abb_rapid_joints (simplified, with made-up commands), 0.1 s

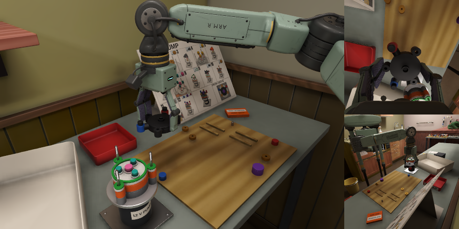R joints 27 105 -81 94 -74 97 -51, 708 198 937, 0 0 -100, -86 -51 0, 84. Torso joints 610. Base. Camera 200 349 1237, 83 -31 -47, -36 -93 -2
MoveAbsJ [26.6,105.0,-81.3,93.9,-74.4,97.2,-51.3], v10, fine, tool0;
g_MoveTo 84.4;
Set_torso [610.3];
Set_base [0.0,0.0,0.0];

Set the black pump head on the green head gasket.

MoveAbsJ [23.8,108.0,-79.2,96.2,-70.9,98.2,-41.8], v300, fine, tool0;
g_MoveTo 75.6;
